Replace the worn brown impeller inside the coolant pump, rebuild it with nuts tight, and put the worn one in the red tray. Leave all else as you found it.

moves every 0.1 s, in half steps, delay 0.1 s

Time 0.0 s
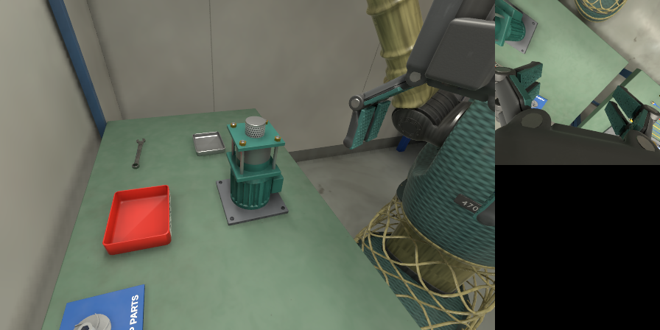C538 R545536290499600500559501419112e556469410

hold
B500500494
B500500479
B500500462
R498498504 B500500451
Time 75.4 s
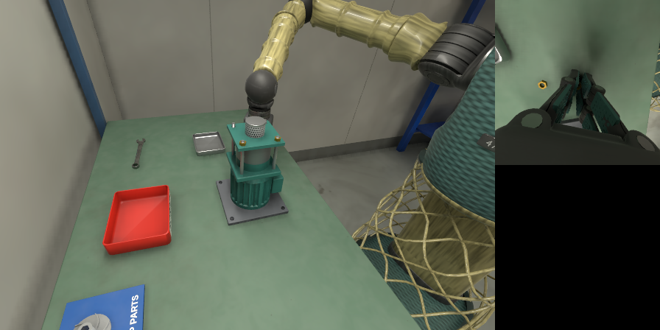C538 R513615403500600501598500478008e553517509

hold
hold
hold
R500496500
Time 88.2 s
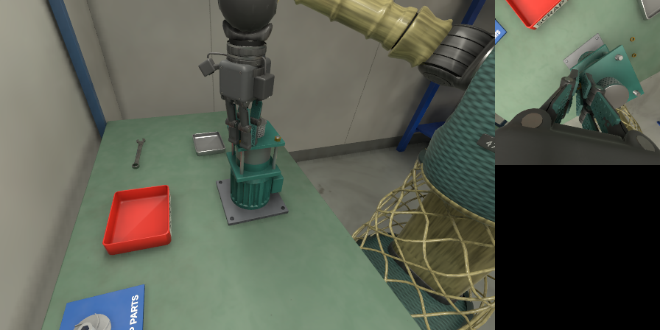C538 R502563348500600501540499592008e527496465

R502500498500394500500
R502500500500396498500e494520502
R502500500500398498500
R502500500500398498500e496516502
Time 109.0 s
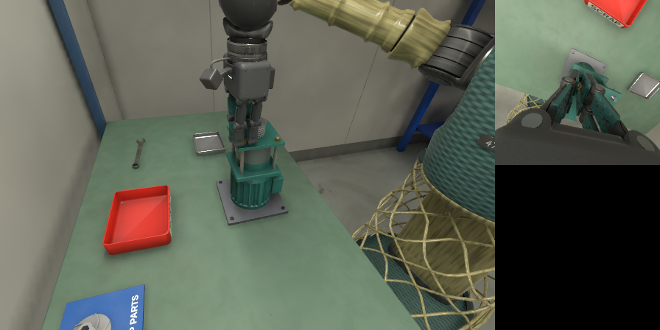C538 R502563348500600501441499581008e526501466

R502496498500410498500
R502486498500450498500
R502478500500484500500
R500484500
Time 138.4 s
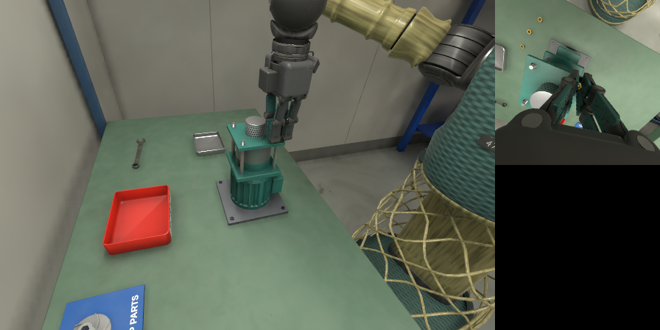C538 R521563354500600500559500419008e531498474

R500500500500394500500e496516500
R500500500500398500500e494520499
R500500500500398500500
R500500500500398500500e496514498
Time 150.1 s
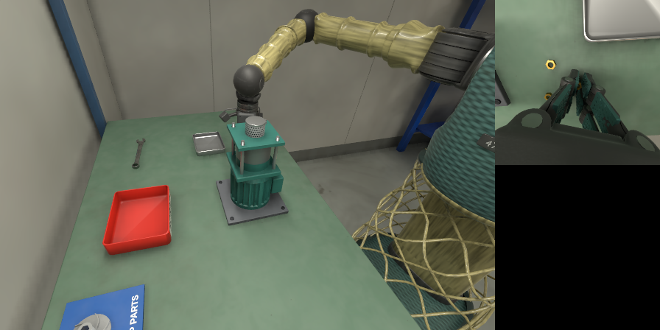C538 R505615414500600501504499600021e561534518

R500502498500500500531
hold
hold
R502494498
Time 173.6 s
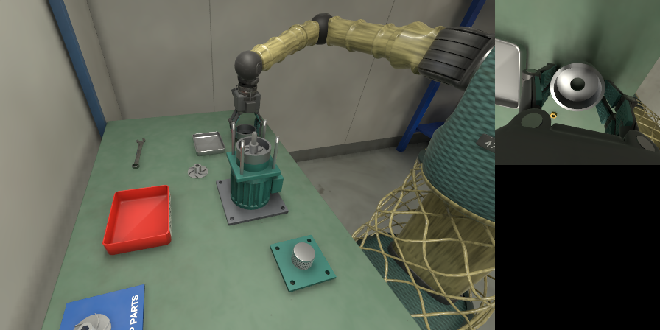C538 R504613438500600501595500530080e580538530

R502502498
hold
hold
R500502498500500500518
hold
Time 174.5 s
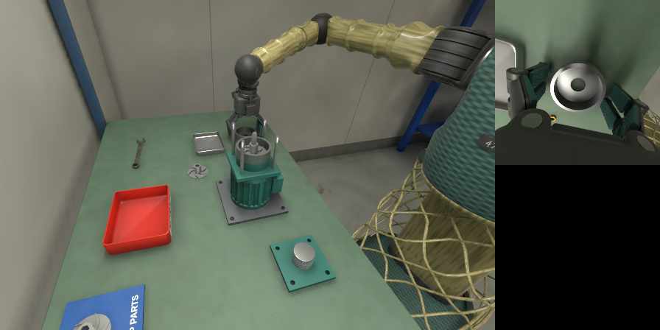C538 R504614438500600501595500530098e580538530

R500428498
R501400494
R503386488
R502384480
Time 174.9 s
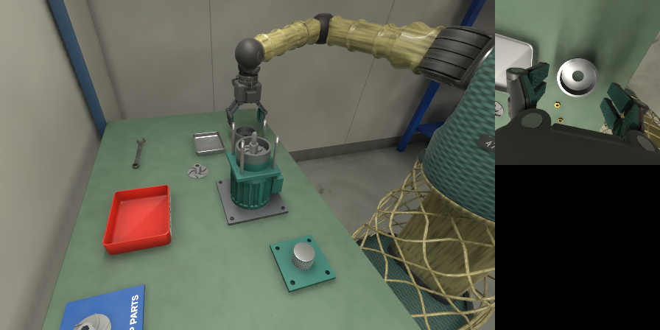C538 R504597437500600501595500530098e581537530

R501388468
R500396456
R501402444
R504410431
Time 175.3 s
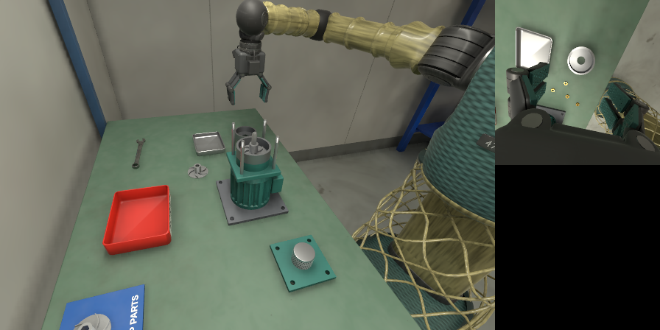C538 R505573430500600501595500530098e573531526

R505420419e436462457
R504434409
R506448401
R505454391
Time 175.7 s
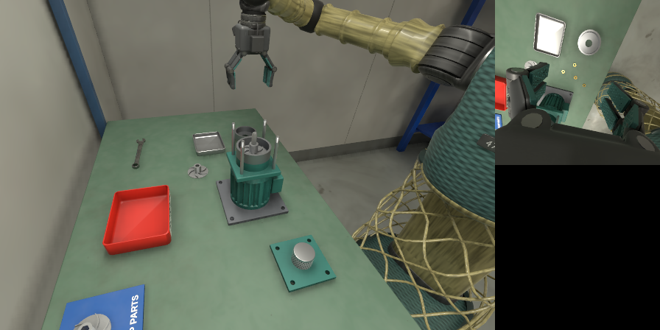C538 R505557412500600501595500530098e558522515

R506466385
R508476381
R508484379498500500500e433460417
R508492377e434466411
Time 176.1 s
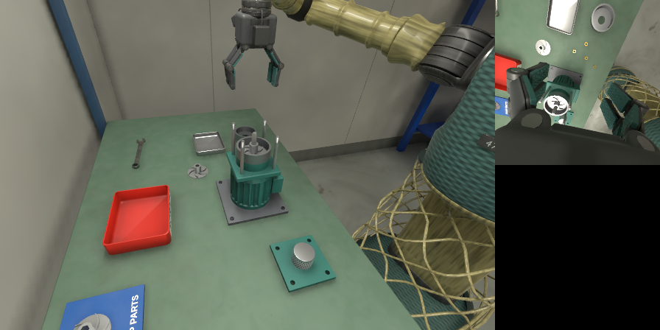C538 R507551388500600501595500530098e543511497

R506500385e440472413
R505508397e451476422
R506520425e465490439
R504534455
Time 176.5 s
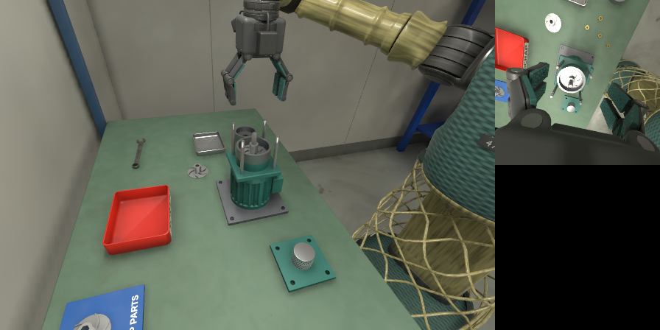C538 R508551364500600501595500530098e532506480

R500532480
R499516494
hold
hold
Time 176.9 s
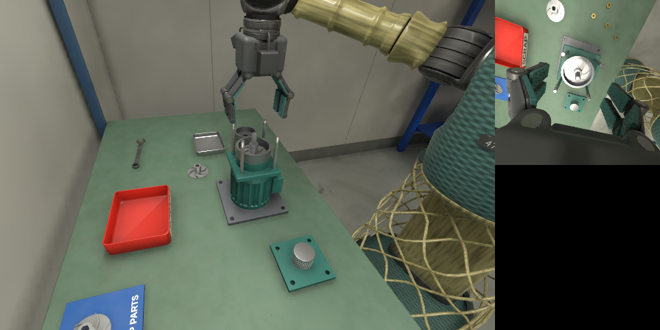C538 R508556360500600501595500530098e531507478

hold
R500512500500500500460
R500524500500500500460
R500528500500500500460
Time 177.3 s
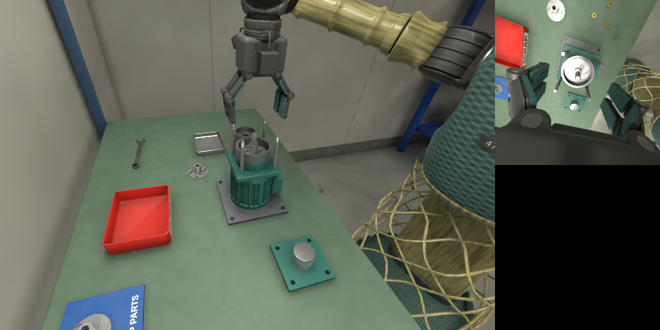C538 R508558360500600500595500530089e531508478

R500526500500500500460
R502526500500500500465
R502526500
R502526500e498514504
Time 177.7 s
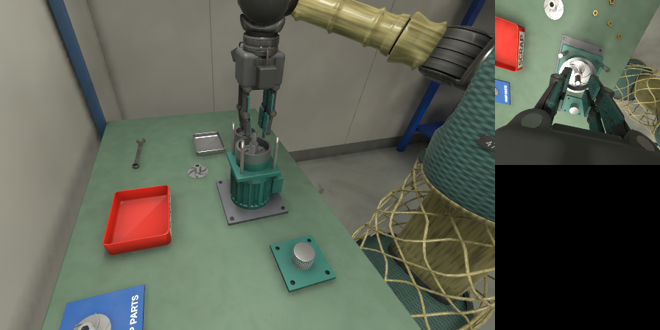C538 R508564360500600500595500530022e530510478

R500526500e498514502
R500528500e498512500
R502528500e498512500
R502524500e498512500
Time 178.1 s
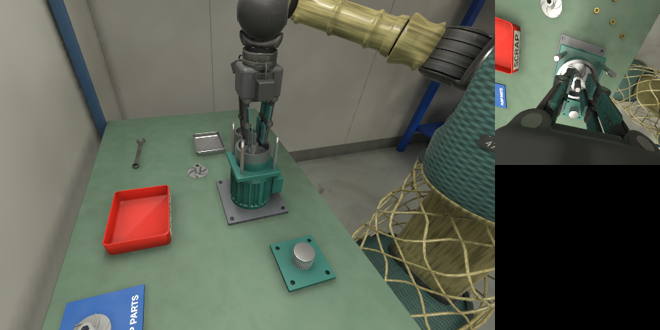C538 R508570360500600501595500530022e530513479

R500520500
R500514498
hold
hold
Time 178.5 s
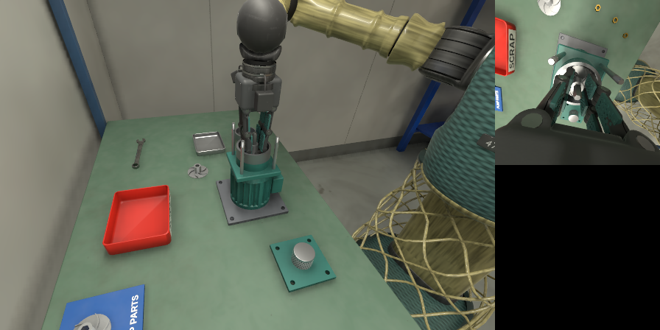C538 R508574360500600500595500530022e530514479

hold
R500498500500500500478
hold
hold
hold
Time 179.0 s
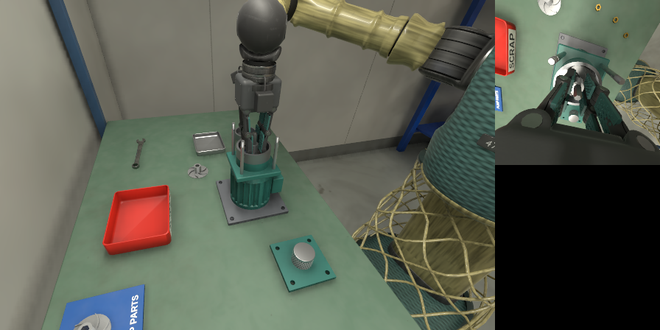C538 R508574360500600500595500530016e530514479

hold
hold
R500498500500490500500
R500492500500482500500
R500478500500486500500
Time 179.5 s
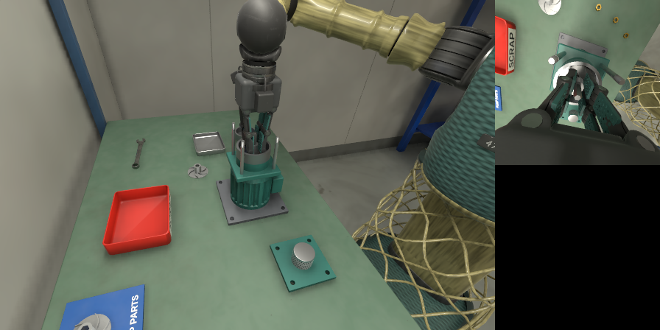C538 R508574360500600500594500535015e530514479

R500460500500494502500
R500438500e504478498
R500418500e504476498
R496418500e504474496
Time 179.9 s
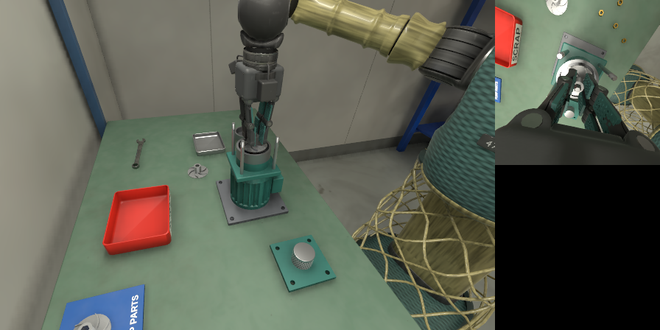C538 R508564360500600500592500539015e530510479

R486430503e504476496
R459452512502502500500e502486498
R429470520500504500500e500498498
R404488528500504500500
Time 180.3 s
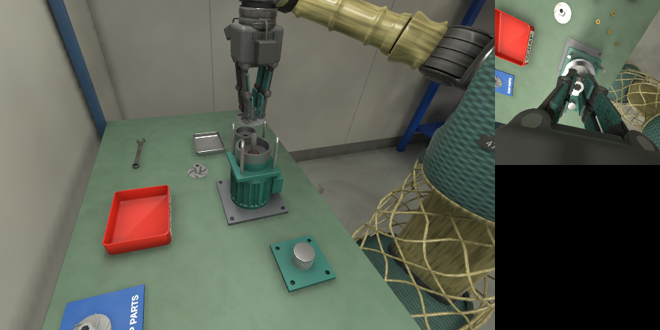C538 R502551362500600501593500538015e531507478

R392502531
R388512532500502502500
R388522532500504502500e491514491
R396534531e487520485
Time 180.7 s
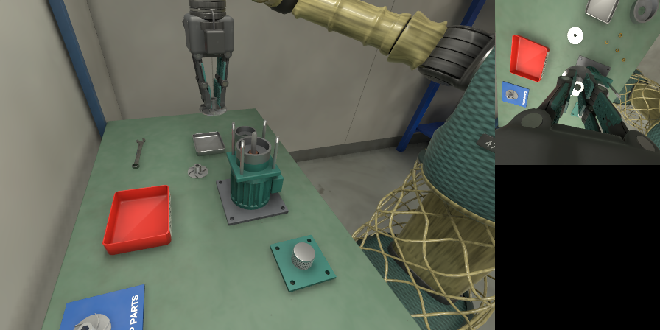C538 R479552369501600500593499536015e530508477

R404546528500502502500e487522485
R414556525500504502500e487524485
R426566522
R437580517500502502500
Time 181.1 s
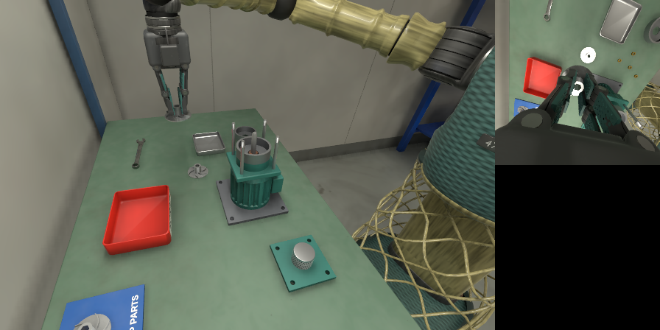C538 R459562375501600500594499533015e527513473

R447590515500502502500
R459602510500504502500e491540493
R470612507e489546491
R482616506500502502500e492548495
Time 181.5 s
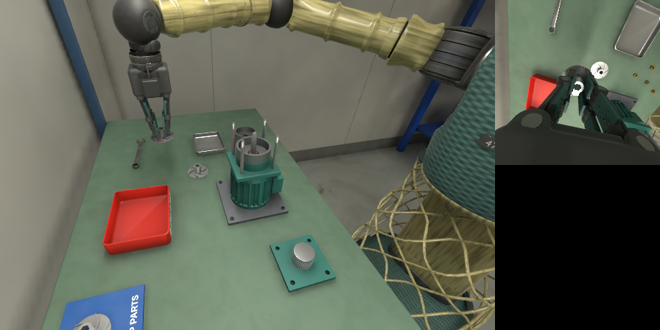C538 R448583378501600501595499531015e524521470

R492610503500502502500e496540498
R500596500e496534496
R502578498e496526494
R502554498e496522494
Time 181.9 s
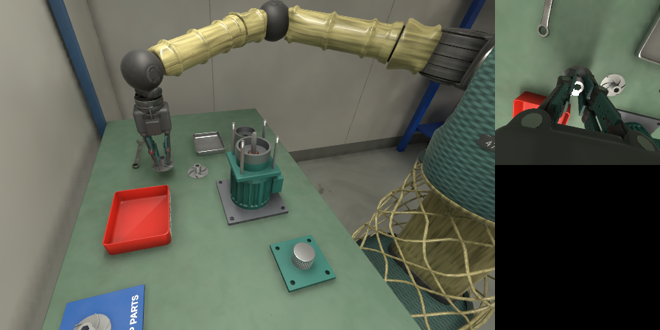C538 R446605379500600501595500530015e523528469

R502536498
R504518498
hold
hold
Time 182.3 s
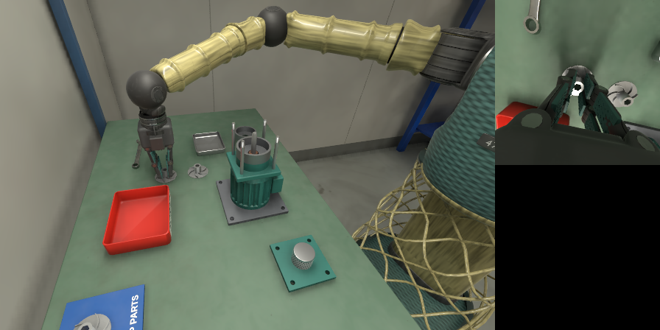C538 R446612379500600501595500530015e523530469

hold
R500502500500500500540
R500502500500500500540
R502500500500500500540
R502498498500500500540
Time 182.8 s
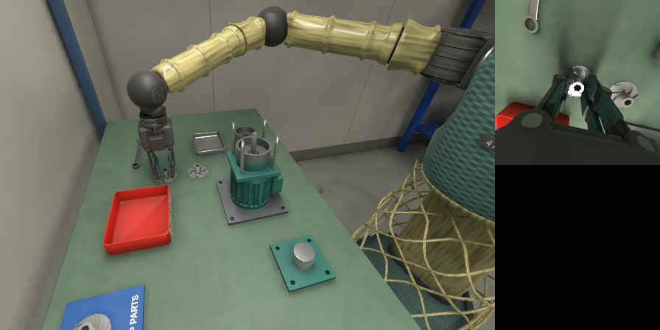C538 R446612379500600501595500530049e523530469

R502496498500500500540
R500498498500500500528
hold
hold
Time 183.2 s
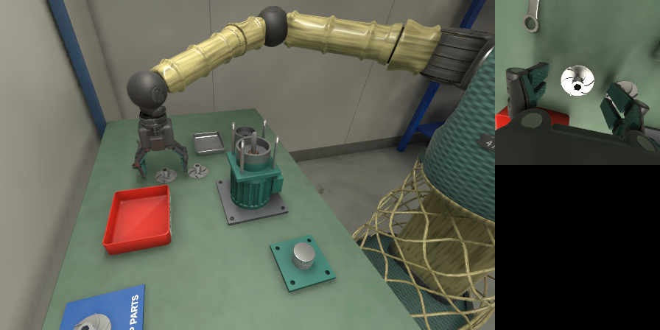C538 R446612379500600501595500530098e523530469

R502484500
R502458500
R504426498e505478508
R508400497e507468509
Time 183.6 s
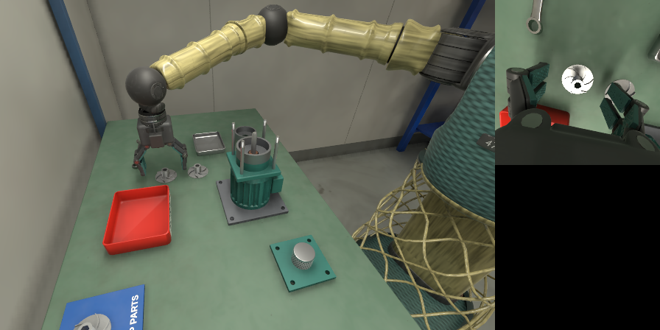C538 R446606379500600501595500530098e523527470

R514384495e507458507
R522380494e509456509
R533384489e511458511
R545392486e511458509
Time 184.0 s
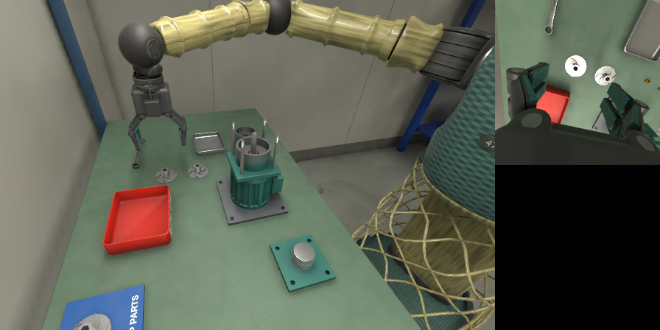C538 R449582378499600500595500530098e525518472

R559404481e511468511
R568418478
R580434475
R592448472
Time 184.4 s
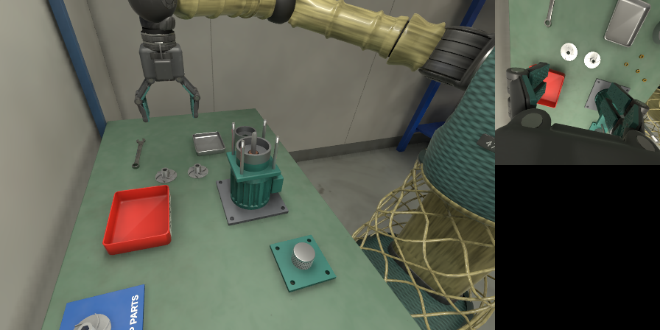C538 R462562374499600500595501530098e528511476

R604464467e511486515
R611478465e509492513
R615492464e507494509
R615500464e504494506
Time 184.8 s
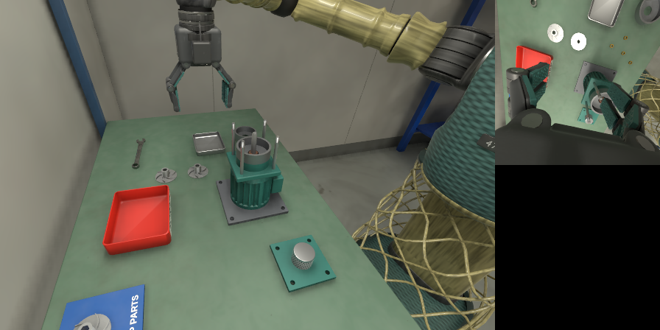C538 R485555367499600501595501530098e531509479

R608508467e500498498
R592516470
R564532479
R535552487
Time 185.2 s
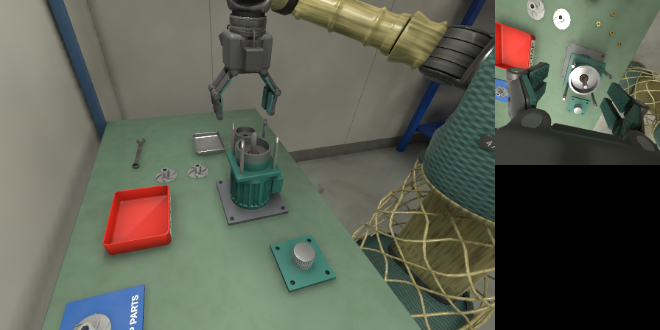C538 R506557361499600501595501530098e531508478

R514570495
R504578498e494532502
R502572500e494534501
R502554500
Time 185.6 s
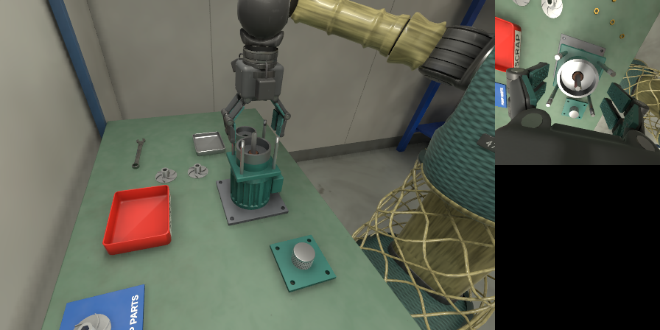C538 R508572360500600501595500530098e529514478

R502534500
hold
R500502500
hold
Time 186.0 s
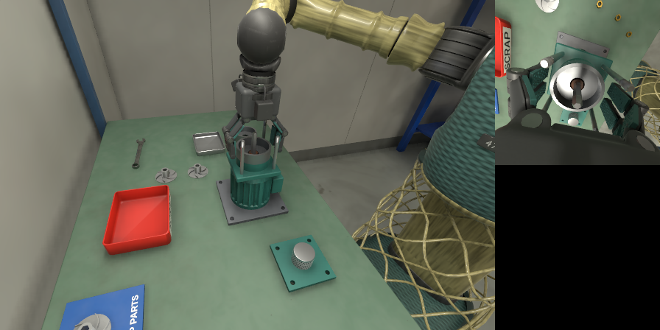C538 R509578360500600500595500530098e529515479

hold
R502500498500500500460
R502498498500500500460
R500498500500500500460
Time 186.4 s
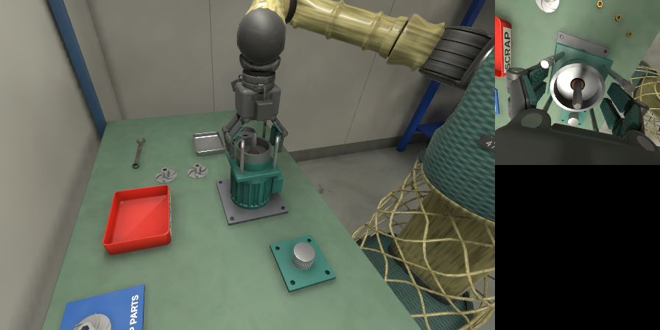C538 R509578360500600500595500530085e529515479

R500500500500500500460
R500500500500500500490
R500500500500500500490
R500500500500500500490
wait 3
R502500498
hold
hold
R500482500
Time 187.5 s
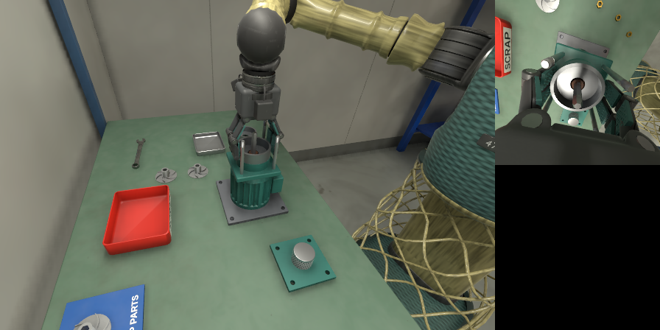C538 R508578360500600500595500530080e529515479

R500460500
R502428498e504478500
R502406498e504472496
R502408496e503468494
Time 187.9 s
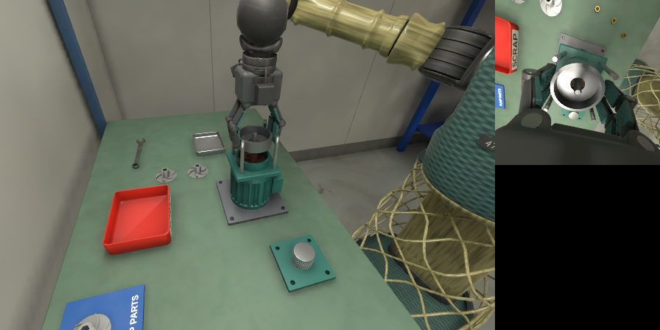C538 R508565360500600500595500530080e530511479

R501424488e499470486
R496444458
R494464426
R493484396e462474403
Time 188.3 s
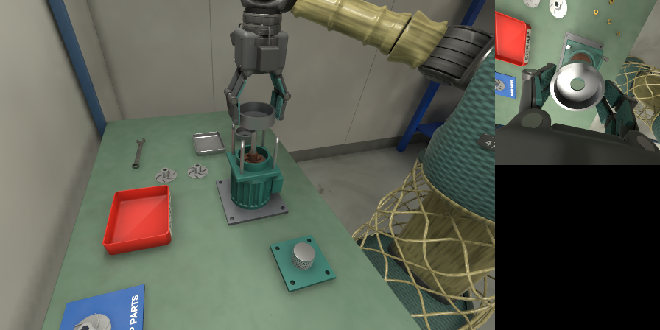C538 R507553352500600500595500530080e527504470

R494496380e458482387
R494508376e462486383
R492518376e468490384
R492528378e472500386
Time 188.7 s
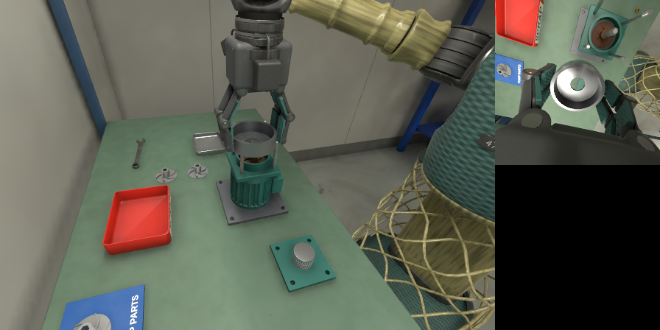C538 R506554326501600501595499530080e519501445

R492538382e476510388
R493552394e481516399
R494564408e484526411
R496576424e488532425
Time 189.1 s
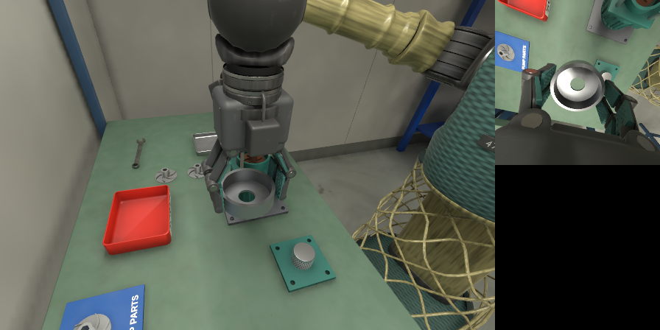C538 R504565303500600501595499530080e515504423

R494586434e488542435
R495600446e489550447
R497612460e490556457
R498618476e492560473
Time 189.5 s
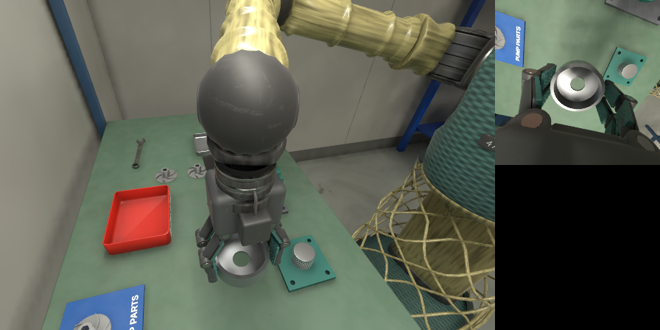C538 R503587291500600501595499530080e513514410

R499614488e493558485
R502602496e495550488
R502584502e497538490
R500560502e498532498
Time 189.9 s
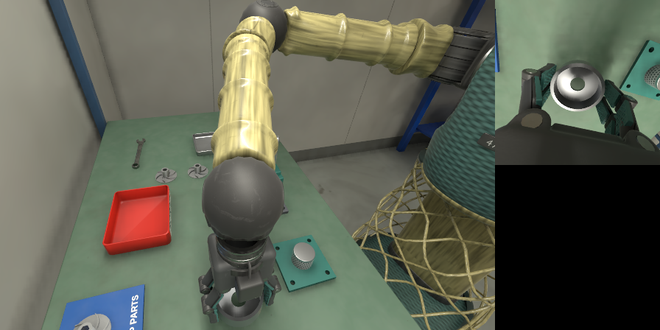C538 R503609289500600501595500531080e512525406

R500536502
R500516502
hold
hold
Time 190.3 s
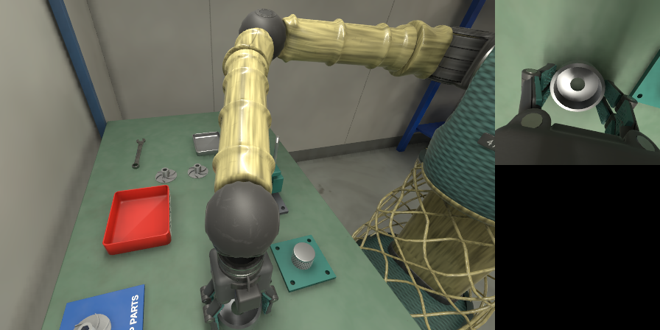C538 R503614289500600500595500531080e511528406

R500504500500500500518
hold
hold
hold
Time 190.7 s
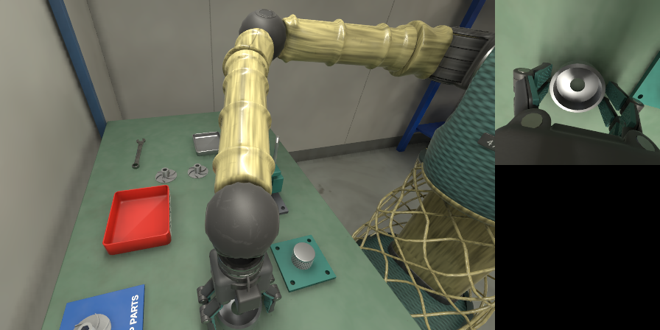C538 R503614289500600500595500531098e511528406

hold
hold
R500484500
R500456500
R502422502e503460510
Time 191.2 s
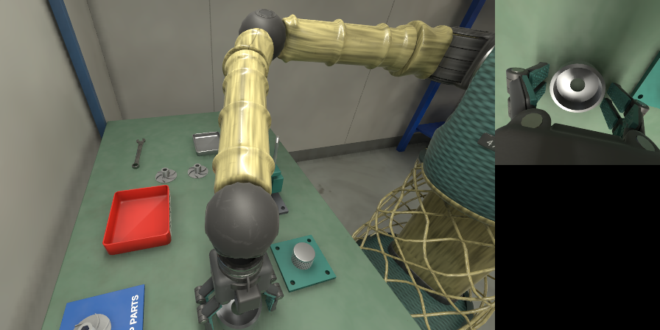C538 R503612289500600500595500530098e512525407

R502396504e503456516
R501382512e506446520
R502378520e508438527
R505382534e509442537
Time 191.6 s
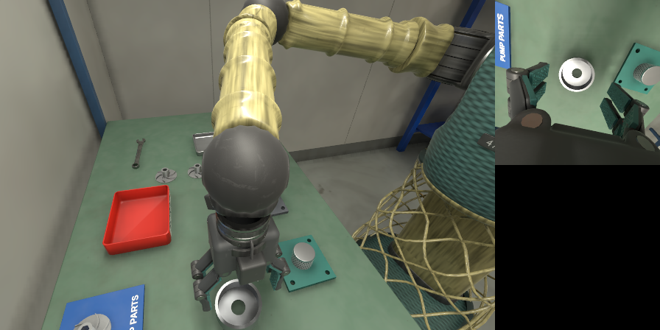C538 R503589291500600500595500530098e513514411

R504386546e510446549
R505398562502500500500e511452561
R507408578e512462575
R508422590e515468587
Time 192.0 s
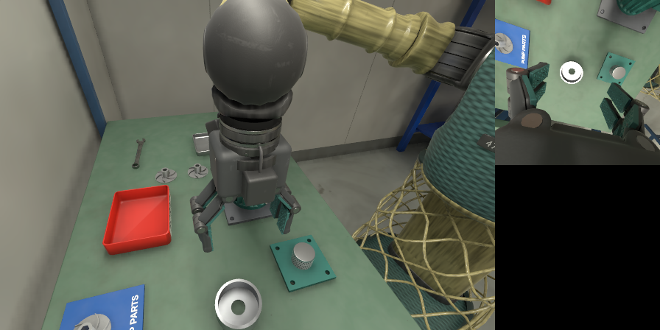C538 R504566302499600500595501530098e515503425

R509436602e518478597
R509450610e523486606
R510464618e528494614
R510476624e532502618
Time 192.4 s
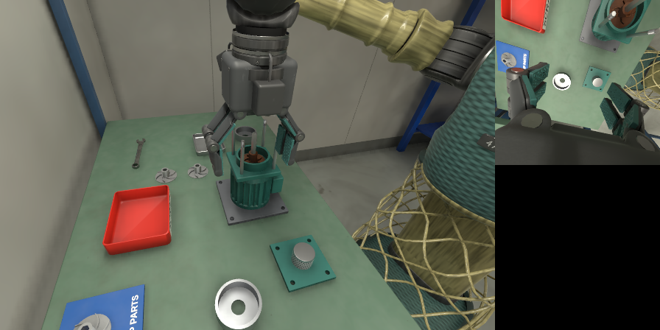C538 R506553324499600500595501530098e520500447

R511486628e536512619
R510498620e537522611
R509506608e536528599
R507520584
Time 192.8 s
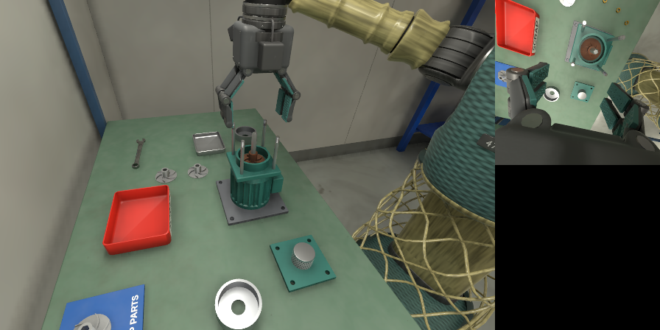C538 R508550350499600500595501530098e528504472

R504534550
R502534522
R501518506
R500504502
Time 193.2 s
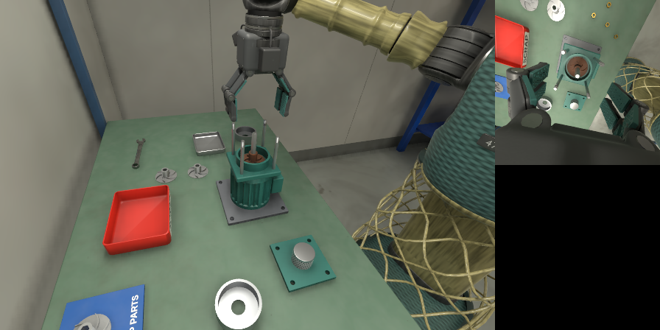C538 R509556360500600500595500530098e531507478

hold
R502500498
hold
hold
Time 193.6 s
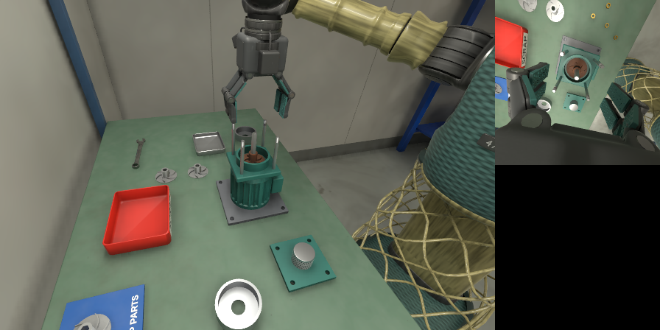C538 R509556360500600501595500530098e531507478

R502500498
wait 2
R500500498
hold
R500502500500500500460
R502514500500500500460
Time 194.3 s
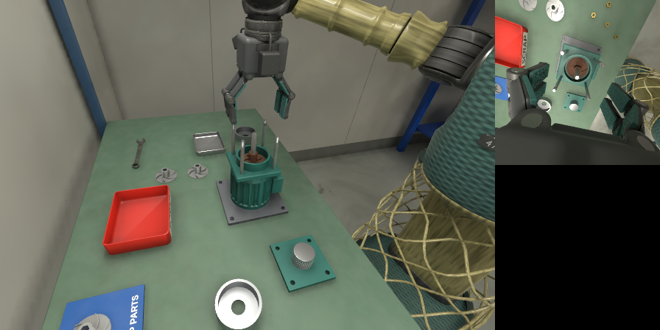C538 R509557360500600501595500530098e531507478

R502530500500500500460
R500538500500500500460
R498536500500500500461
R500536500e496522502
